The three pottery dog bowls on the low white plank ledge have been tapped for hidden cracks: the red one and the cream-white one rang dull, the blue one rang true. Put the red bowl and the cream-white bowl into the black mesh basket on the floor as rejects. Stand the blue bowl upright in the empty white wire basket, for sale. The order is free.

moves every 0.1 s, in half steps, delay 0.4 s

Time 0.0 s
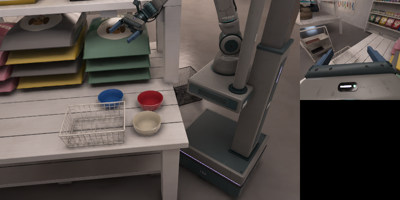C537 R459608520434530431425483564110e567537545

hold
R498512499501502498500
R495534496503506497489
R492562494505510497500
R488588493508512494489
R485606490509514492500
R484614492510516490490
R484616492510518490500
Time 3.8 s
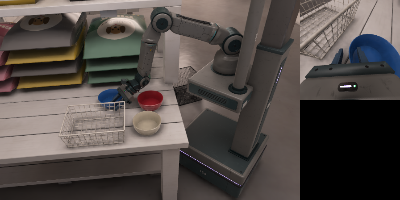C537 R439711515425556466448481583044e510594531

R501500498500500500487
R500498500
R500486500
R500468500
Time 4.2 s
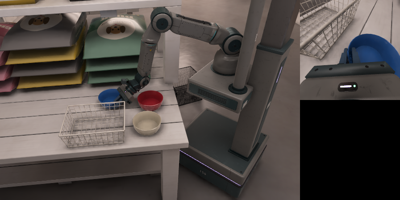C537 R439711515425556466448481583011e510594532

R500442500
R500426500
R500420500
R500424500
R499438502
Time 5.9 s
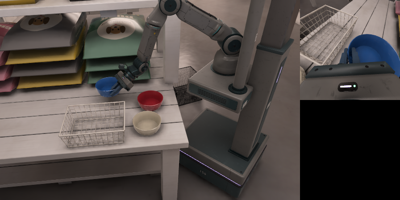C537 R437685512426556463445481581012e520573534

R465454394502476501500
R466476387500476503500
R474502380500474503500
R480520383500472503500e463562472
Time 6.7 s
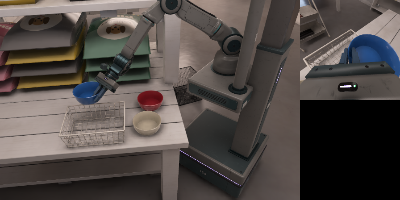C537 R425671472443556440420481557012e517578533

R498614483
R501608496500498500500
R502584501
R502560501502500501500
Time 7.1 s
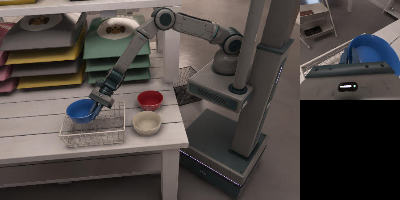C537 R423687456452557433413481546012e510596525

R500538500
R500528500
R502516501
R500506500499500502516
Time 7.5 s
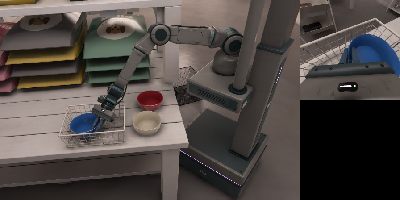C537 R423705456453557432413481545012e506610525

hold
hold
hold
hold
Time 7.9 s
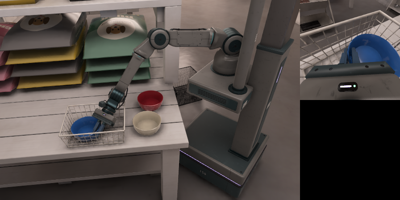C537 R423709456452556433413481545019e506614524

hold
R504480501
R508456499
R516424503503500500500
R529410508505500497500e522402508
R542402521508500496500e534384509
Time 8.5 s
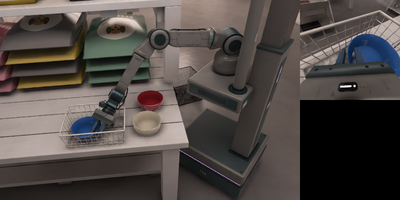C537 R423709456452556432413481545028e506613525

R556408533509500495500
R565418540514500493500
R573424547515500491500
R578428550518500491500
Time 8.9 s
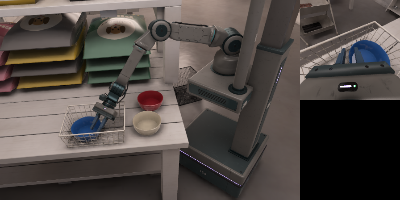C537 R427694457453558434413481545028e510595527

R579434555518500491503
R581436553518500491500
R581440556516502490503
R584440556516502490500
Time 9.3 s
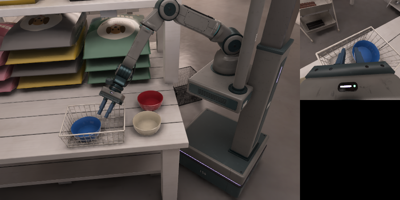C537 R440678465455566439412481544028e521573530

R586442560518504491503
R586444560516504493500
R586444560516504493504
R584446561518504491500
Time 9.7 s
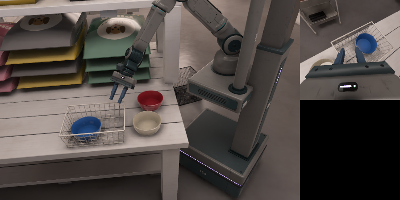C537 R456665475459574448412481543034e537555531

R584448561518506491503
R585450564515508491500
R586450565515508491500
R586450565515510491500
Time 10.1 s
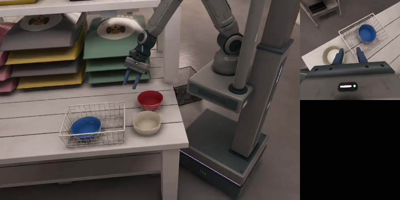C537 R473653487461582457412480543041e558541529

R585452567515512491500
R582456567513512490500
R576460562512512492500
R558470550509510495500
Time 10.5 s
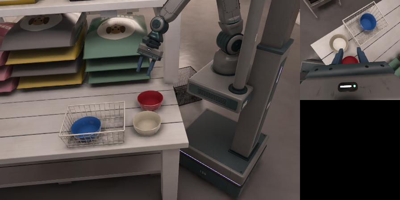C537 R490643499464587468413480545044e580534532

R541480536508508496500
R520490519
hold
hold
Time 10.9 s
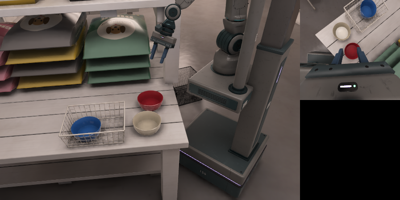C537 R506634512466591478416481551044e599531540

hold
R500500500
hold
R500506500
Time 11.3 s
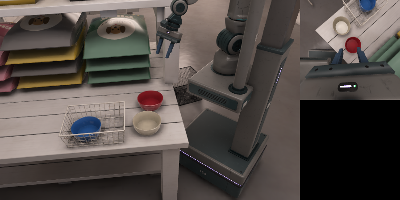C537 R510632515466592481417480553044e603532541

R500514500e499514504
R500524500e502526504
R500532500e503538503
R500540500e500542500
R500552500e496546499
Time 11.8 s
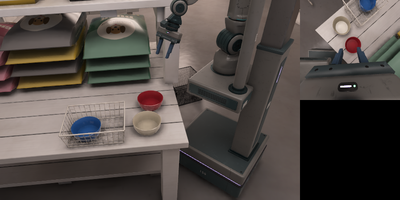C537 R510634515466592481417480553044e602532541

R502556501e494546498
R500554500e494544498
R500548500e498544499
R500544500e500546500
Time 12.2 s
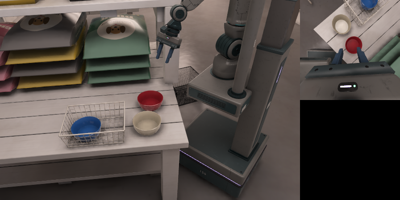C537 R510642515466592481417481553044e602540541

R502544501e502546501
R500542500e502546501
R500544500e500546500
R500542500e502546501
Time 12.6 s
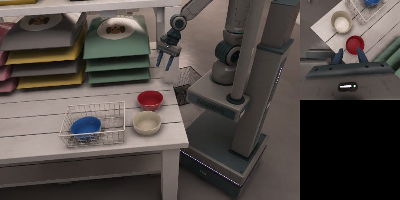C537 R510652515466592481417481552044e601549541

R500544500e500546500
R500546500e498546499
R500546500e498544499
R500542500e500544500
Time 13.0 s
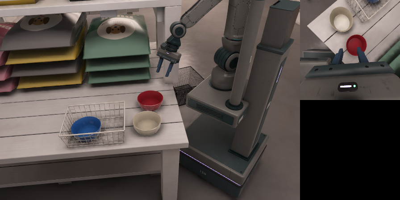C537 R510661515466592481417481553044e602558541

R500542500e500544500
R500544500e500544500
R500546500e500544500
R500544500e500544500
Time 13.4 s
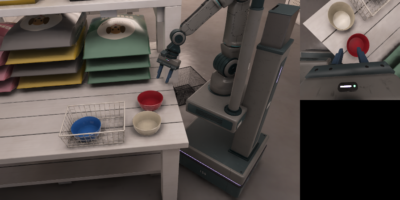C537 R510670515466592481417481552044e601567541

R500542500e502544501
R502542501e502544501
R502542501e502544501
R500544500e500544500
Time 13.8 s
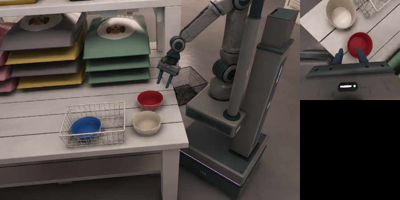C537 R510679515466592481417481552044e601576541

R500544500e498544499
R500540500e500544500
R500532500e506544502
R500522500e507536504
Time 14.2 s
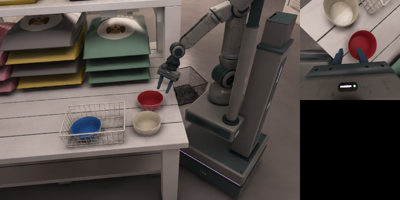C537 R510688515466592481417481553044e602585541

Re504520501
hold
hold
hold
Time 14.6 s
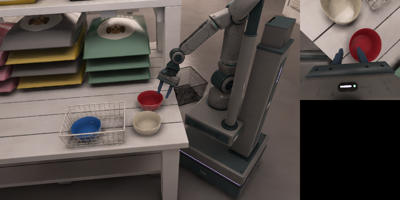C537 R510694515466592481417481553044e603594542

R500502500
hold
R498506499
R493520496
R488538496
R485552496
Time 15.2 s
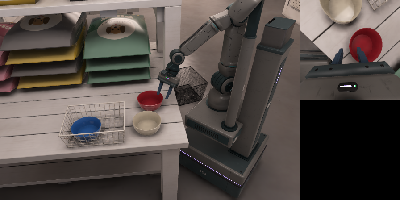C537 R510695515466592481417481553044e603594541

R487556497
R488550498
R493536502
R496518502
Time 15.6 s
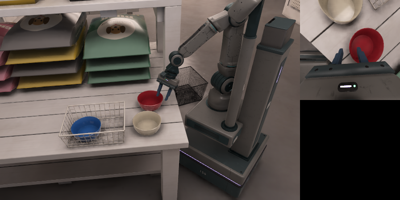C537 R508700514466592481417481552044e597594539

hold
hold
R500500500500500500460
R500500500500500500460
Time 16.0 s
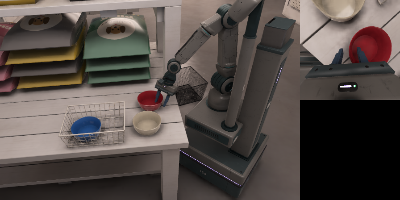C537 R506709514466592481417481552044e589594536

R500500500500500500464
hold
R500494500
R500476500
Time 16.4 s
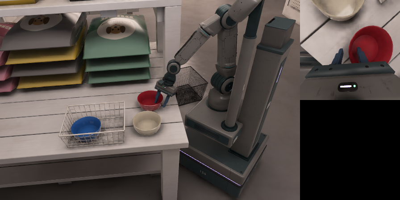C537 R506709514466592481417481552021e589594536

R500452500
R499426502
R500416503
R499426502
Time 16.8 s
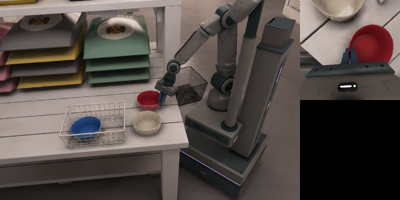C537 R506708514467592481417481553005e590594536

R500448500
R500474500
hold
R500498500
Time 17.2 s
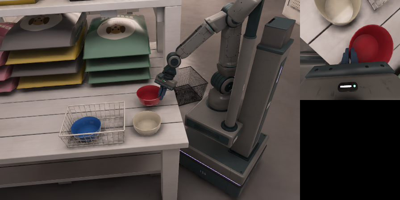C537 R506694514467592481417481553005e600594540

hold
hold
R514490501500502503500
R535480505499504504500
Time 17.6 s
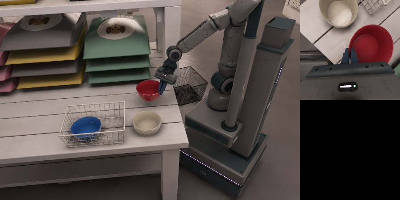C537 R506690514467592481417481553005e602594541

R564466511499506504500
R587456514497508503500e614520544
R604448521496512505500e639534549
R613444526496514505500e652552544
R617446534497516503500e655568531
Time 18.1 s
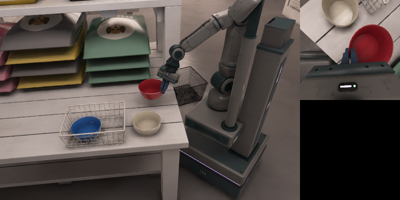C537 R512687515465592481419481555005e610595544

R618448539500516500500e650580522
R616452548502520501500e642592510
R611454557503524500500e631598498
R608462570504528498500e614600484
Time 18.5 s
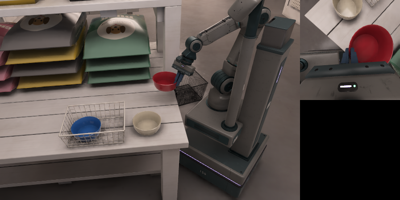C537 R534676520462591482425481563005e640604552

R604470582505532494500e594592471
R595480596508536491500e573576459
R583490607509540489500e550560461
R568504620510544485500e527534473
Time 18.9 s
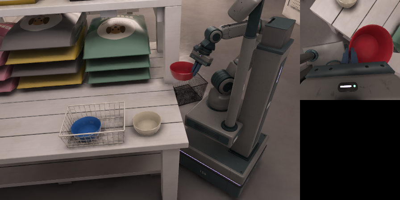C537 R557668531460591489436481574005e666623553

R553516628511546483500e505510484
R536528630512546479500e487482497
R523538630511548478500e469460503
R510548627507548475500e448436507
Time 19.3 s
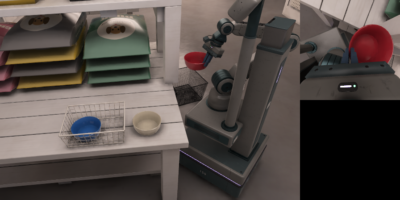C537 R574666551466594503457482588005e678636546

R503554623506546477500e423416494
R495560620503546477500e395396486
R490566616503546477500e369388496
R488572609502546478500e346394514
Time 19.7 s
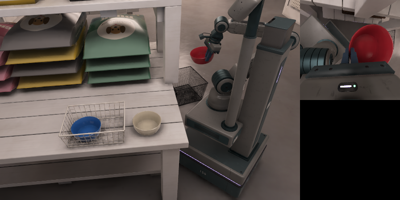C537 R579673576484597516485482597005e673629546

R489578602501546480500e326406526
R494574586501540486500e333428524
R499562564502532491500e358452516
R505552548504526495500e373468507
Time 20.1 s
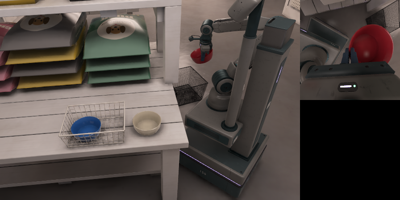C537 R578687599505598517513483598005e649608547

R503550541501524496500e354474499
R503544528500518497500e318482473
R504528524506512499500e303496450
R507522523507510501500e342508466
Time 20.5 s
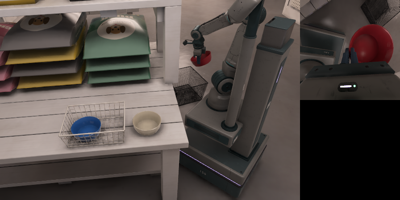C537 R578701613515598513534483592005e620597550

R504518529510510503500e391512485
R507520523507510501500e425514506
R507524516504508501500e452514515
R504522514504508501500
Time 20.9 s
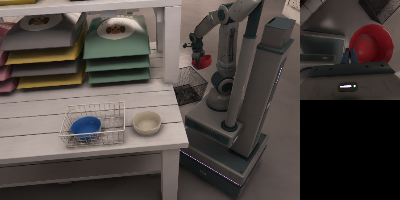C537 R579708617516598511543483589005e588595545

R506522515503508503500
R506522515503508503500e455516520
R506532531506512505500e440524536
R507550555510518510500e434534565
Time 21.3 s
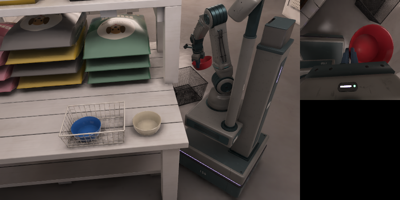C537 R580713621515598513549481585005e576597547

R508562582513520516500
R501558604517520517500
R489546620519520515500
R477534629515518513500
